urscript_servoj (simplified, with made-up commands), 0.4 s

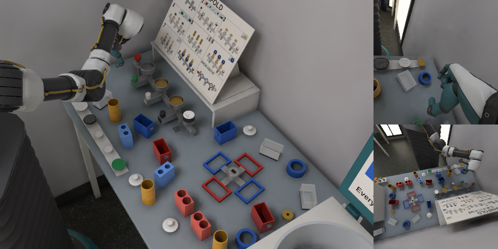R joints 43 21 62 54 -101 -79, 543 -310 132, 0 0 -100, 21 98 0, 35, tips 16 12 111, 15 81 111, 6 44 74, -10 40 66, -22 39 59. Torso joints 424. Base. Camera -702 -609 1186, 67 0 -74, 1 -100 0
servoj([0.7480, 0.3704, 1.0784, 0.9358, -1.7699, -1.3739])
rq_move(162)
set_thumb([0.016, 0.012, 0.111])
set_index([0.015, 0.081, 0.111])
set_middle([0.006, 0.044, 0.074])
set_ring([-0.010, 0.040, 0.066])
set_little([-0.022, 0.039, 0.059])
set_torso([0.424])
set_base([0.000, 0.000, 0.0000])

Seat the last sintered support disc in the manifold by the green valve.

servoj([0.7444, 0.3714, 1.0867, 0.9375, -1.7703, -1.3707])
rq_move(161)
set_thumb([0.015, 0.013, 0.111])
set_little([-0.021, 0.039, 0.059])
set_base([-0.004, 0.001, 0.0183])
